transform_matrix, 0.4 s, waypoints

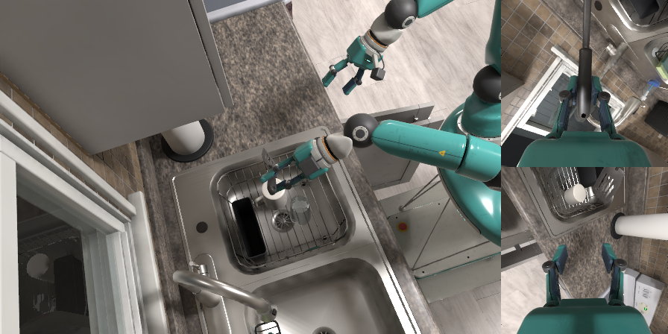R 492 -291 240, 63 6 -77, 76 -22 61, 60. L 745 -61 285, 89 1 -46, -30 77 -56, 22. Camera 788 309 1138, -1 -45 -89, -95 28 -13
right matrix: 0.129 0.763 0.633 0.492 0.974 -0.216 0.061 -0.291 0.184 0.609 -0.771 0.240; gripper: 0.060
left matrix: -0.352 -0.303 0.885 0.745 -0.639 0.769 0.009 -0.061 -0.684 -0.563 -0.465 0.285; gripper: 0.022

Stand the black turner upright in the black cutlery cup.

right matrix: 0.129 0.763 0.633 0.493 0.974 -0.216 0.061 -0.292 0.184 0.609 -0.772 0.240
left matrix: -0.239 -0.172 0.956 0.778 -0.381 0.922 0.071 -0.049 -0.893 -0.347 -0.286 0.299; gripper: 0.000
